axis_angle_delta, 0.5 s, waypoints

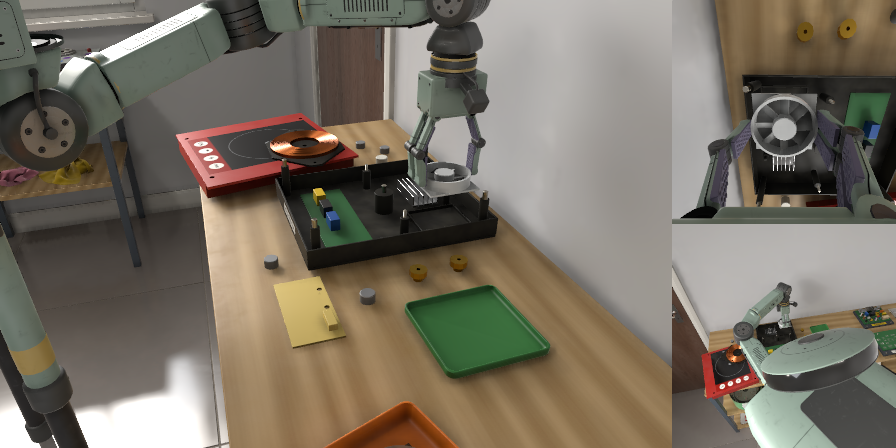R 668 -376 100, 0 0 -100, -87 50 0, 78. Base. Camera 15 -794 441, 61 62 -50, 70 -72 -3

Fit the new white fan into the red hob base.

position: 0.1 0.1 -5.9; rotation: -0.70 -0.72 0.00 0.5; gripper: 7.3
base: 0.0 0.0 0.0
